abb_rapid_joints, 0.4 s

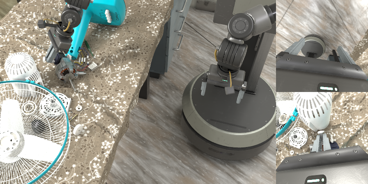R joints -28 115 6 88 -49 -8 -30, 501 -744 111, 38 -44 -82, -75 -67 1, 9. L joints 128 -19 -129 75 -46 47 -170, 521 -83 144, 0 0 -100, 0 -100 0, 110. Torso joints 560. Camera 1344 -108 1160, -59 -19 -79, -29 96 -2
T_ROB_R: MoveAbsJ [-28.1,114.8,6.1,87.6,-49.1,-8.1,-29.6], vmax, fine, tool0;
T_ROB_R: g_MoveTo 8.9;
T_ROB_L: MoveAbsJ [127.8,-18.8,-128.9,75.5,-45.5,46.5,-169.5], vmax, fine, tool0;
T_ROB_L: g_MoveTo 110.0;
Set_torso [560.3];

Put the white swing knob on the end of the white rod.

T_ROB_R: MoveAbsJ [-28.2,114.3,5.7,86.4,-48.4,-7.6,-30.9], vmax, fine, tool0;
T_ROB_R: g_MoveTo 5.0;
